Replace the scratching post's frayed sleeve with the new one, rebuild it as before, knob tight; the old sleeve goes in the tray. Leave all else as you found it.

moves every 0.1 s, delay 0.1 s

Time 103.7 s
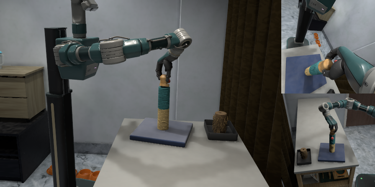C514 R529568588500600500448500585035t515520624i524569625m506571625r490543556l478542551e472530536

Ri498489497
Rt502524494m500488496
R499501502t502523494i498490497
R499504502m500489496
R499505502500511500500i499490498
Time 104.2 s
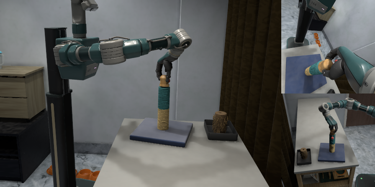C514 R529568588500600500448500585035t515520624i524569625m506571625r490543556l478542551e472530536

R499504502500532500500
R499502502500549500500t502529492i498488497m500487496e467498468
R500502502500556500500t502532490i498486496m500485495
R501502502500556500500t503534489i497485496m500484495e462489472
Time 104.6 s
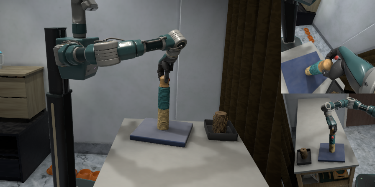C514 R529569588500600500481500598035t515520624i524568625m506571625r490543556l478542551e465530529

R501502502501557499500t504533490
R501501502501554499500t504531491i497486496e468474485
R501501502501550499500t503528492i498487496m499486495
R501501502500546500500t503525494i498489497m499487496e484466501
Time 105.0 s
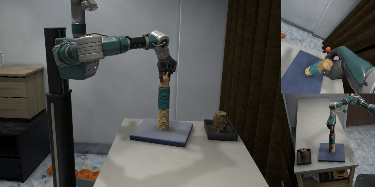C514 R529569588500600500554500584035t515520624i524569625m506571625r490543556l478542551e452524521

R501501501500544500500t502522495i498490498m500489497
R501501501500544500500t502521495i498491498
R501501501500544499500t501520495m501490497e504470516
R501501501500546500500m500490497
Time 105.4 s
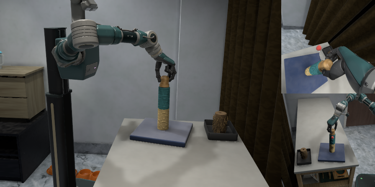C514 R530569588499600500593501537035t515520624i524569625m506571625r490543556l478542551e448511523

R501501501500549500500t501524494i499489497m500488496e517471527
R500501500500552500500t502528492i498487496m500486495
R500501500500555500500t503530491i498487496e528477539
R500501499500556501500
